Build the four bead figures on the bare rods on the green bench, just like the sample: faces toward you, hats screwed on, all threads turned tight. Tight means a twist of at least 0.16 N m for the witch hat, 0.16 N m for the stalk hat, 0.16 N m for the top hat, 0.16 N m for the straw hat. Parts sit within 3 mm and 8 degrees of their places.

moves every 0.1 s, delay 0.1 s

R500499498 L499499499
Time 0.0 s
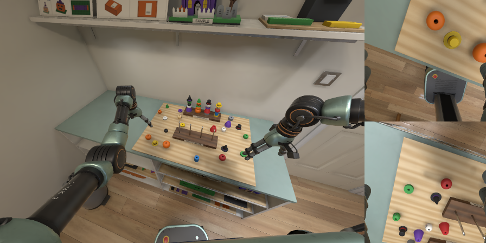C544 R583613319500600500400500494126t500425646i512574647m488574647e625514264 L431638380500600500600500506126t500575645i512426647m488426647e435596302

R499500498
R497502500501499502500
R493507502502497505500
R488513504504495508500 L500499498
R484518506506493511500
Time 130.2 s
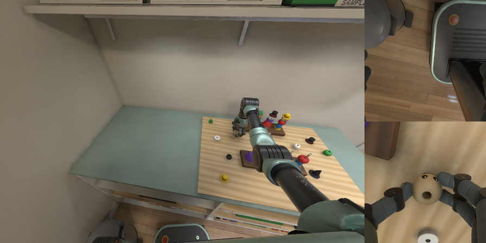C544 R588657384500600500520500402025t500479644i512521646m488521646e576600305 L436701248500600500600500505126t500575645i512426647m488426647e438610176

R499476499e500479500 L500477499e500479500
R499479499i500488496e500479500 L500479500e500480501
R499480499e500479500 L500480500e500480501
R500479499e500479500 L500480499e500480501
R500479499e500479500 L500480499e500480500
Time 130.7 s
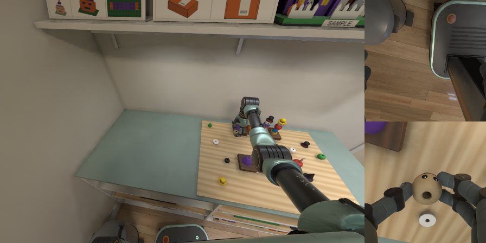C544 R588656384500600500520500402026t500478644i512521646m488521646e576600305 L436700248500600500600500505126t500575645i512426647m488426647e438609176

R500479499e500479500 L500479499e500480500
R500482498t500515495m500487496e500480500 L499483499e500482502
R500488499e499483500 L499490499e500486503
hold
R499499499i500489497
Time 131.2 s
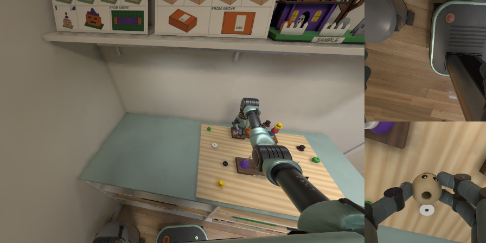C544 R588658384500600500520500402026t500478645i512521646m488521646e576599306 L436702248500600500600500505126t500575645i512426647m488426647e438609176

hold
hold
L500499499
R502498497500495500500
R507497493500485500500
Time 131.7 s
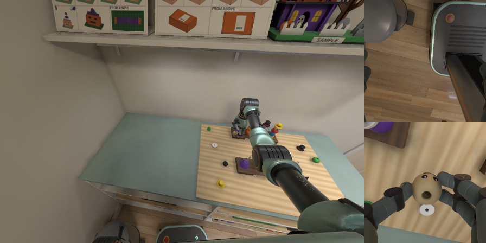C544 R588658384500600500521500402026t500478645i512521646m488521646e576599305 L436702248500600500600500505126t500575645i512426647m488426647e438609176

R513496488501474500500t500514495i500490497m500488496
R518495484501464500500
R521495481500459500500
R522494481500457500500
R521494482500457500500
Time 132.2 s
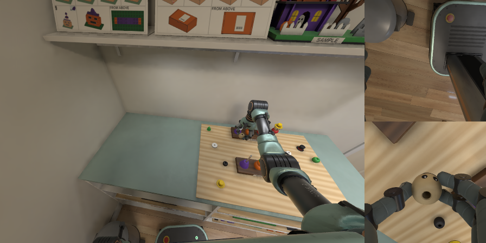C544 R596656377500600501572500431026t500478645i512521646m488521646e582604299 L436702248500600500600500505126t500575645i512426647m488426647e438609176

R521495482499456500500
R521495481499456500500
R521494481500457500500
R521494481500456500500
R521495481500457500500
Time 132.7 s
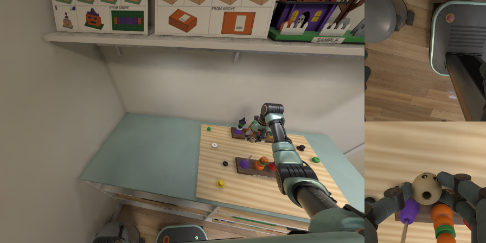C544 R608654367500600501600500506026t500478645i512521646m488521646e593607290 L436702248500600500600500505126t500575645i512426647m488426647e438609176

R521495481500457500500
R521495481499456500500
R521494482499456500500
R521494482500456501500
R521495481500456501500
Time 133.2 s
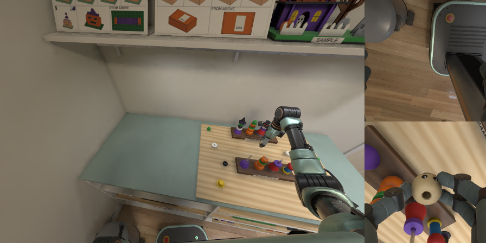C544 R620652358500600500564500577026t500478645i512521646m488521646e604606282 L436702248500600500600500505126t500575645i512426647m488426647e438609176

R521495481500457500500
R521494481500457500500
R521494481500456500500
R520494482500456500500
R520495481500456500500
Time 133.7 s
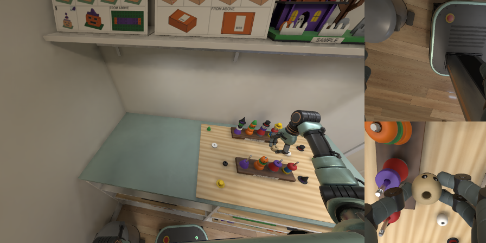C544 R632650348500600499488500599026t500478645i512521646m488521646e615601272 L436702248500600500600500505126t500575645i512426647m488426647e438609176

R520495481500456500500
R521494481500456500500
R521494481500456500500
R521494481500456500500
R521494482500456500500
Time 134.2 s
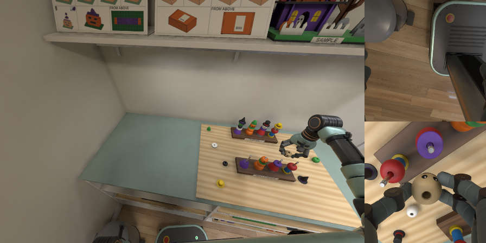C544 R644648339500600499420500559026t500478645i512521646m488521646e625592263 L436702248500600500600500505126t500575645i512426647m488426647e437609176

R521494482500456500500
R519495483500459500500
R515495486500467500500
R509496490500478500500
R503497495500489500500
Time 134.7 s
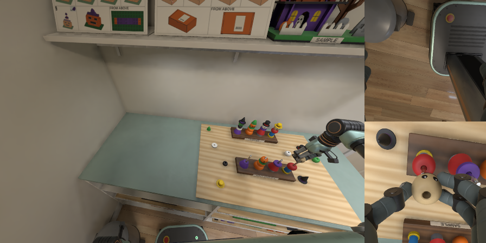C544 R654645331500600500400500493026t500478645i512521646m488521646e632581255 L435702248500600500600500505126t500575645i512426647m488426647e437609177

hold
R499499500
hold
hold
R499503499
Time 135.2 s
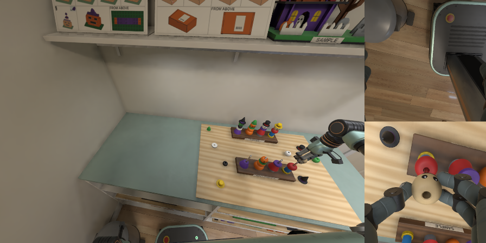C544 R654645330500600499401500487026t500478645i512521646m488521646e633579254 L435702248500600500600500505126t500575645i512426647m488426647e437609176

R499507500501501500500
R499508500
R499507499
R499508499
R499509500
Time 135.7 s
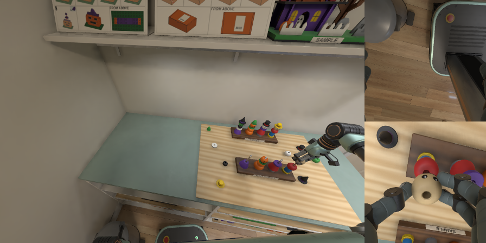C544 R654649330500600500401500488026t500478645i512521646m488521646e632581254 L436702248500600500600500505126t500575645i512426647m488426647e437609176

R499514500
R499518499
R499515499
R499510499
hold
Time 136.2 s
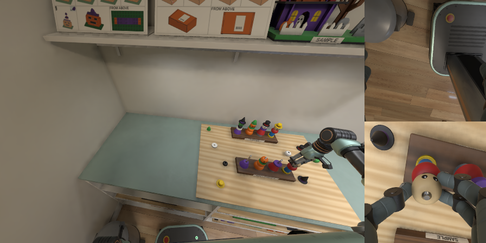C544 R654657330500600500401500488026t500478645i512521646m488521646e629587255 L436702248500600500600500505126t500575645i512426647m488426647e437609176

R499500499
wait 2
Rt500511496i500492498m500491497
Rt500504499i500497499m500497499
Rt500499500i500501500m500501500
Rt500498500i500502500m500502500
Rt500497500i500503500m500503500
Rt500496500i500504500m500504500
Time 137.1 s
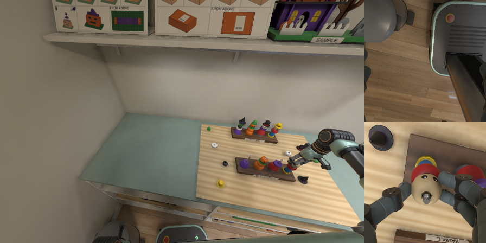C544 R654658330500600500401500488030t500476645i512523646m488524646e629588255 L436702248500600500600500505126t500575645i512426647m488426647e437609176

Rt500494500i500506500m500506500
Rm500504500
hold
Rm500501500
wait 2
R496485499500499500500t500497500i500503500m500503500
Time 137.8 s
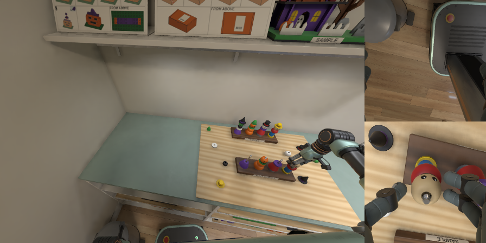C544 R654658330500600500401500488043t500469645i512529646m488529647e629588255 L436702248500600500600500505126t500575645i512426647m488426647e437609176

R491471499
R475468496500497499500
R457476493500495500500
R445490491500495501500
R442504490500495501500
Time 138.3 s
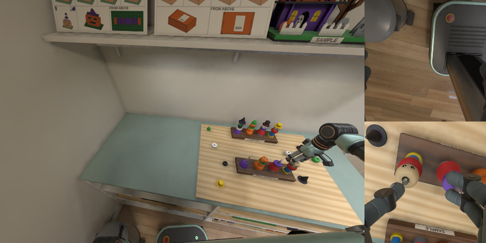C544 R644647329501600500401501484048t500467645i512532646m488532647e635573251 L435702248500600500600500505126t500575645i512426647m488426647e437609177

R442512490500495501500
R445515491500495501500
R444516492500495501500
R445516492500495500500
R444516491500494500500
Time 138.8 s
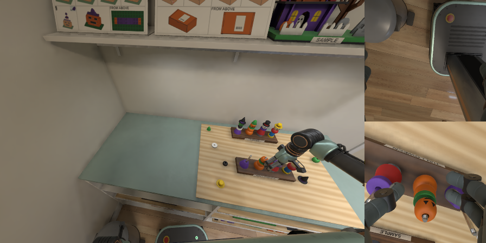C544 R614653324500600500403500475048t500467645i512532646m488532647e633582247 L436701248500600500600500505126t500575645i512426647m488426647e437609176

R443516491500495500500
R444516491500495500500
R444516491500495500500
R444516491500495500500
R445516492500495500500
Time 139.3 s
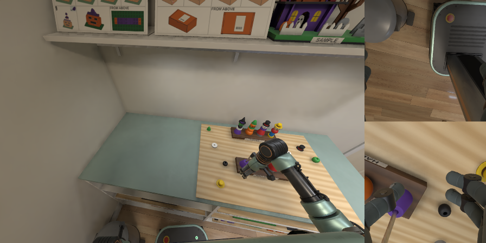C544 R584662319500600500406500465048t500467645i512532646m488532647e606617244 L436702248500600500600500505126t500575645i512426647m488426647e438609176

R444519491500494500500
R447521491500495500500
R460522493500496500500
R475520496
R488513497
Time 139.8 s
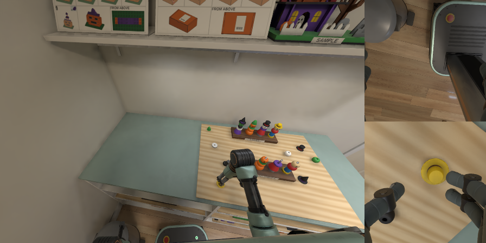C544 R558673315500600500410500457048t500467645i512532646m488532647e565633238 L436702248500600500600500505126t500575645i512426647m488426647e438609177

R498505499500500500500
hold
hold
hold
hold
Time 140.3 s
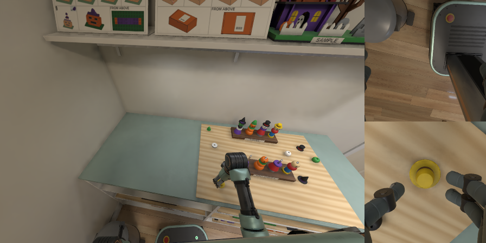C544 R554677314500600500410500456048t500467645i512532646m488532647e559634236 L436702248500600500600500505126t500575645i512426647m488426647e438609177

R500499500
R500499501
hold
hold
hold
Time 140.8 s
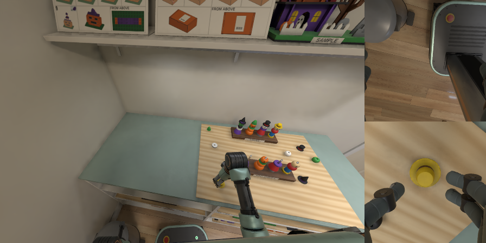C544 R554676314500600500410500456048t500467645i512532646m488532647e559634236 L436702248500600500600500505126t500575645i512426647m488426647e438609177

R501509499t500508500i500492500m500492500
R502517499t500511500i500488500m500488500
R501518499t500511500i500488500m500488500
R500514500t500511500i500489500m500489500
R500509500t500505499i500496499m500496499
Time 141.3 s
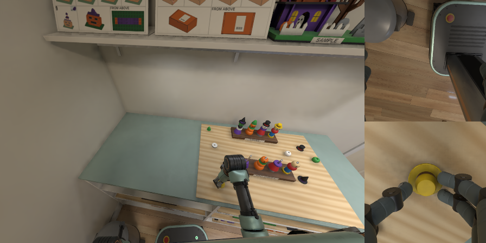C544 R555683314500600500410500456026t500478645i512521646m488521647e560633236 L436702248500600500600500505126t500575645i512426647m488426647e438609177

Rt500501500i500498500m500497500
Rt500505499i500496499m500495499
Rt500515495i500489497m500488497
Rt500523490i500483493m500483493
Ri500483493m500483493
Rt500520491i500484494
Rt500519492i500485495m500485494
R500498500t500517493i500486495m500486495
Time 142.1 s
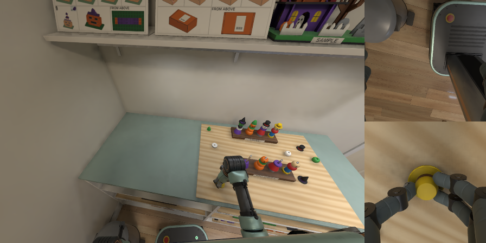C544 R555684314500600500410500456017t500482645i512516646m488516646e560633235 L436702248500600500600500505126t500575645i512426647m488426647e438609177

R500485500
R501468500501499499500m500487495
R506454501505498494500t500516493i500487495
R514448502509497489500
R530458503508494487500t500516494
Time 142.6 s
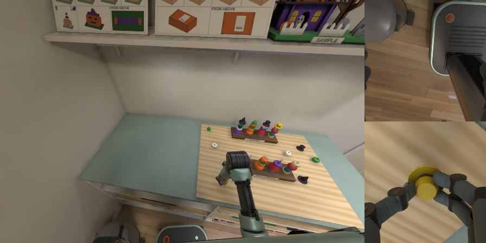C544 R557669315506600506411508454017t500482645i512517646m488516646e558633236 L436702248500600500600500505126t500575645i512426647m488426647e438609176

R544470505505491487500
R545482507500492494500i500487496m500488496
R540489508496493500500
R536493507494494503500
R533493505494495505500t500514494i500488496m500488496
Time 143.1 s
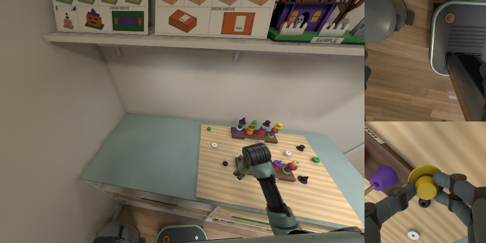C544 R577657318516598510420519443017t500483645i512517647m488516646e583630240 L436702248500600500600500505126t500575645i512426647m488426647e437609177

R532492505494495507500m500489496
R532492505494494508500t500513495i500489496
R534492505495494509500
R541490506497493505500t500512495m500490496
R550487507499491499500
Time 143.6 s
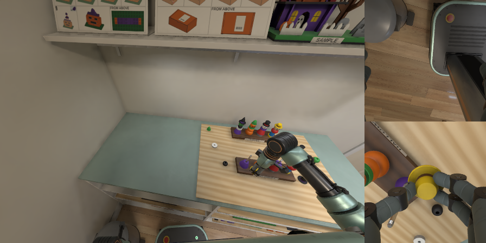C544 R596653321503600501425503434017t500482645i512517647m488516646e619605246 L436702248500600500600500505126t500575645i512426647m488426647e438609176

R556486509500490492500
R556486509501489486500t500513495
R557486509500488485500
R558486509497489487500
R559488509496490496500
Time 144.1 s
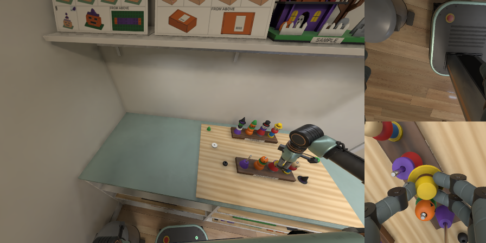C544 R628646326521598502442514420017t500482645i512517647m488516646e634578249 L436702248500600500600500505126t500575645i512426647m488426647e438609177

R560489509497491506500
R554495508498493514500
R538505506499495518500
R520508503500497514500
R505504501
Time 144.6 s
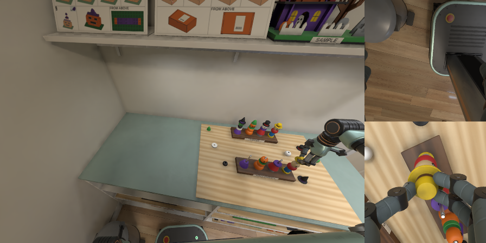C544 R653644331505600500451502413017t500482645i512517647m488516646e634577254 L436702248500600500600500505126t500575645i512426647m488426647e437609177

hold
hold
hold
hold
hold
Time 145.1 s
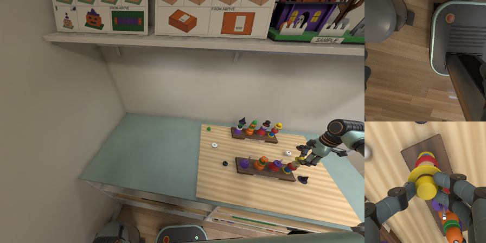C544 R654645331501600500452500412017t500482645i512517647m488516646e633580255 L436702248500600500600500505126t500575645i512426647m488426647e437609177

R499499499
hold
R498498499
hold
hold
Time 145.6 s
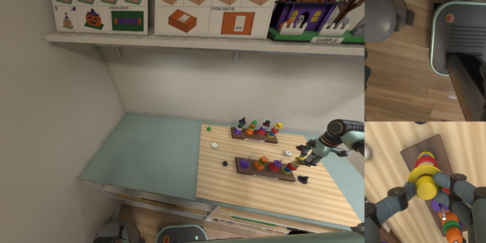C544 R654645331501600500452500412017t500482645i512517647m488516646e633580255 L436702248500600500600500505126t500575645i512426647m488426647e437609176

R499502500500500501500
R499506500
R498507499
R499505499
R499505499
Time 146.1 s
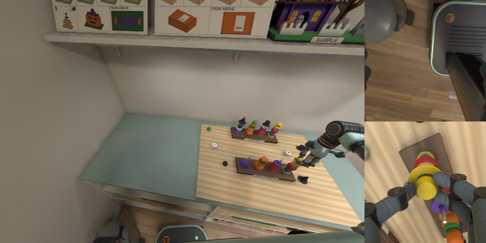C544 R654648331499600500452500412017t500482645i512517647m488516646e632582255 L435702248500600500600500505126t500575645i512426647m488426647e437609176

R499505499
hold
hold
hold
R499502499500523500500t500514494
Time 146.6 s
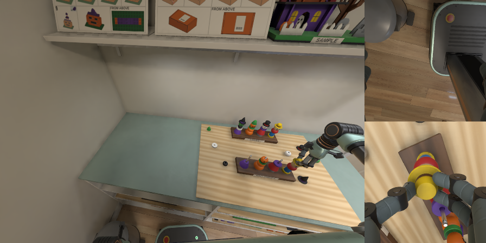C544 R654649331500600500452500412017t500482645i512516646m488516646e632583255 L436702248500600500600500505126t500575645i512426647m488426647e438609177

R499502499500547500500
R499502499500555500500
R499502499500557500500t500515494i500489496m500490497
R499502499500559500500
R499502499500558500500
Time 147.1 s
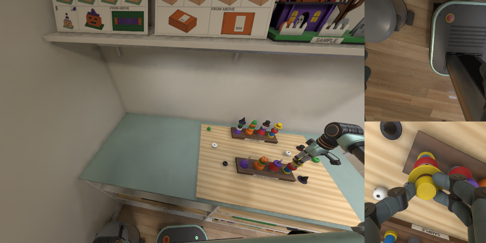C544 R654649331500600500402500478017t500482645i512516646m488516646e632583255 L436702248500600500600500505126t500575645i512426647m488426647e438609177

R499502499500558500500
R499502499500557500500
R499502499500558500500
R498502499500558500500
R498502499500558500500
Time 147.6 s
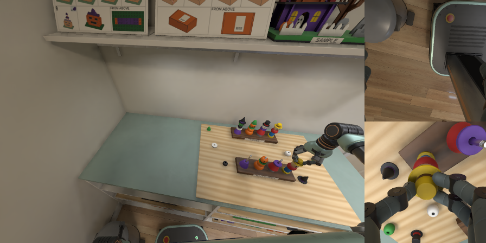C544 R654650331500600500434500575017t500482645i512516646m488516646e632583255 L436702248500600500600500505126t500575645i512426647m488426647e438609177

R498502499500557500500
R498502499500558500500
R498502500500559500500
R499502500500558500500
R499502500500556501500
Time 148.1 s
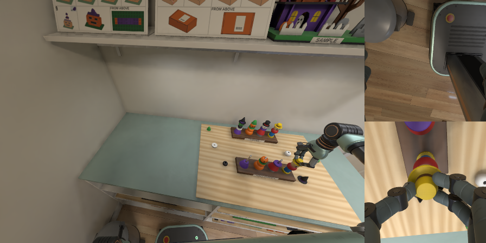C544 R654650330501600500533500594017t500482645i512516646m488516646e632582255 L436702248500600500600500505126t500575645i512426647m488426647e438609177

R499502500500557500500
R499502500500558500500
R499502500500558500500
R499502500500558500500
R499502500500558500500
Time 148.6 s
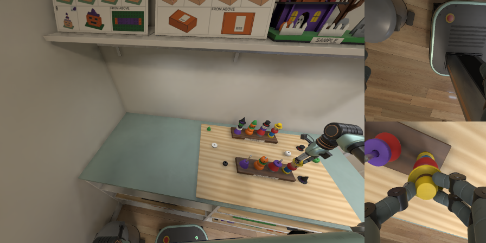C544 R654650331500600500598500518017t500482645i512516646m488516646e632583255 L436702248500600500600500505126t500575645i512426647m488426647e438609177

R499502500500558500500
R500502500500558500500
R500502500500558500500
R500502500500558500500
R500502500500556500500
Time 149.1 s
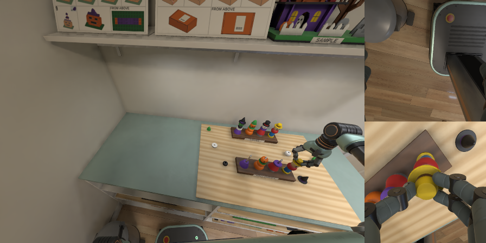C544 R654650331500600500563500423017t500482645i512516646m488516646e632583255 L436702248500600500600500505126t500575645i512426647m488426647e438609177

R500502499500556500500
R500502499500541500500
R500502499500519500500
hold
hold
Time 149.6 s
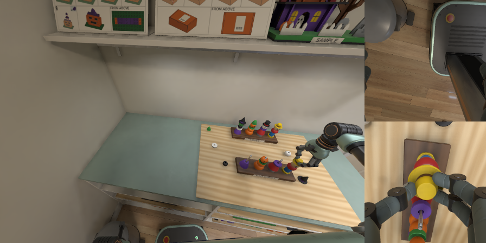C544 R654650331500600500501500400017t500482645i512516646m488516646e632583255 L436702248500600500600500505126t500575645i512426647m488426647e438609177

R499501499500499500500t500510496i500493497m500494498
R499501500500498500500t500502500i500498500m500498500
R499501500500497501500t500499500i500501500m500501500
R499500499500494500500t500498500i500502500m500502500
R499500499500475500500t500497500i500503500m500504500
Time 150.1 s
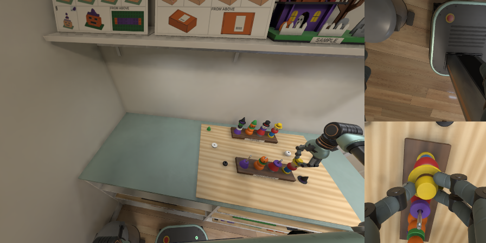C544 R654650331500600500505500400020t500481645i512518646m488517646e631583256 L436702248500600500600500505126t500575645i512426647m488426647e438609177

R499500500500455500500t500497500i500504500m500504500
R498499500500446500500t500497500
R498498499500443500500t500499500m500502500
R499498498500443500500t500499500m500502500
R499499499500443500500i500501500
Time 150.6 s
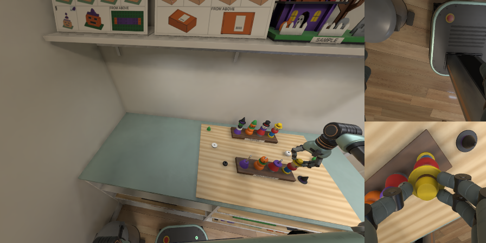C544 R654650331500600500572500431027t500477645i512522646m488521646e631583255 L436701248500600500600500505126t500575645i512426647m488426647e437609176

R499499499500443500500i500501500
R499499499500444500500t500499500m500501500
R499499499500444500500i500501500
R499499498500442500500
R499499498500444500500
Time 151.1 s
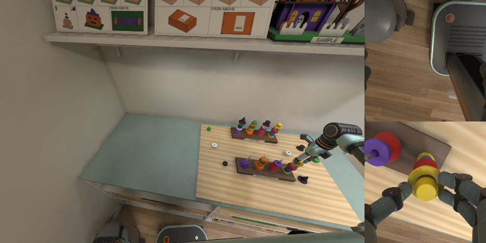C544 R654650330500600500592500539030t500476645i512523646m488523646e631583255 L436702248500600500600500505126t500575645i512426647m488426647e437609176

R499498499500443500500
R500498499500444500500
R500499499500443500500
R500499499500443500500
R500499500500443500500
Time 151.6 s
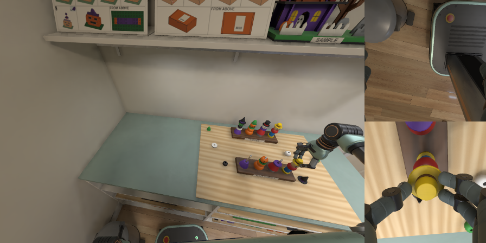C544 R654650330500600500511500599030t500476645i512523646m488523646e632582254 L436702248500600500600500505126t500575645i512426647m488426647e437609176

R500499500500443500500
R499499500500443500500
R499498500500443500500
R499498500500444500500
R499499500500444500500
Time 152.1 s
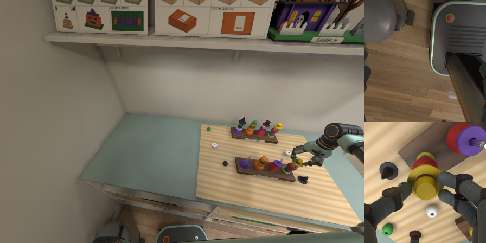C544 R654650330500600500418500558030t500476645i512523646m488523646e632582254 L436702248500600500600500505126t500575645i512426647m488426647e437609176

R499499500500444500500
R499499500500442500500
R499499499500443500500
R499499500500443500500
R499499500500444499500
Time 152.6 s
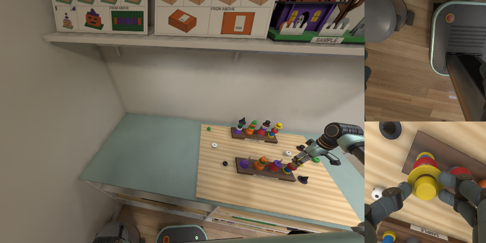C544 R654650331499600500409499458030t500476645i512523646m488523646e631583255 L436702248500600500600500505126t500575645i512426647m488426647e437609176

R499499500500443500500
R499498500500460500500
R499498500501483500500
hold
R499499499
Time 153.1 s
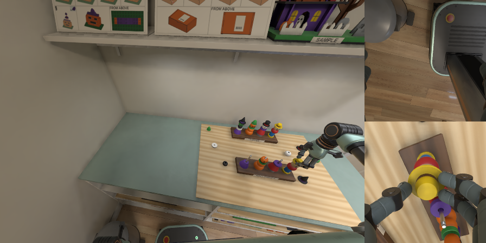C544 R654650331500600500456500410030t500476645i512523646m488523646e631583255 L436702248500600500600500505126t500575645i512426647m488426647e437609176

Rt500502500i500499500m500499500
Rt500505500i500495500m500495500
hold
Rt500505500i500495500m500495500
Rt500504500i500495500m500495500
Rt500506498i500495499m500496499
